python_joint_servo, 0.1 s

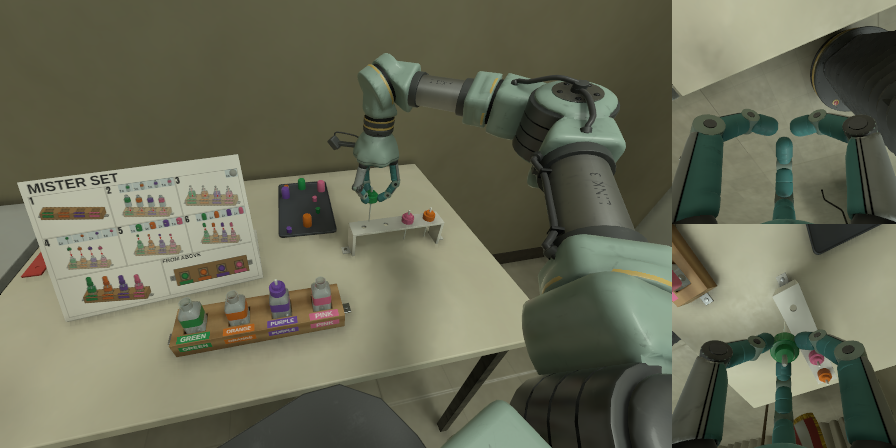R joints 111 54 -109 81 -112 109 -114, 535 -406 193, 0 1 -100, 24 -97 -1, 25, tips 0 -20 146, 19 11 146, -18 10 146. L joints 94 59 -76 122 -126 131 -84, 398 287 206, 0 1 -100, -19 -98 0, 15, tips 0 16 132, 14 -8 132, -14 -8 132. Torso joints 287. Base. Camera 98 -45 572, 66 -40 -64, -52 -86 0
right.servo_j([1.934, 0.943, -1.909, 1.406, -1.962, 1.898, -1.995])
right.gripper.move(0.025)
right.move_thumb(0.000, -0.020, 0.146)
right.move_index(0.019, 0.011, 0.146)
right.move_middle(-0.018, 0.010, 0.146)
left.servo_j([1.639, 1.036, -1.326, 2.132, -2.207, 2.278, -1.462])
left.gripper.move(0.015)
left.move_thumb(0.000, 0.016, 0.132)
left.move_index(0.014, -0.008, 0.132)
left.move_middle(-0.014, -0.008, 0.132)
torso.move(0.287)
base.move(0.000, 0.000, 0.000)

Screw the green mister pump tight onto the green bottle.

right.servo_j([1.929, 0.840, -1.871, 1.544, -1.928, 1.875, -2.064])
right.gripper.move(0.010)
right.move_thumb(0.000, -0.012, 0.142)
right.move_index(0.007, 0.004, 0.140)
right.move_middle(-0.006, 0.004, 0.140)
left.gripper.move(0.016)
left.move_thumb(0.000, 0.015, 0.132)
left.move_index(0.014, -0.007, 0.133)
left.move_middle(-0.014, -0.008, 0.133)
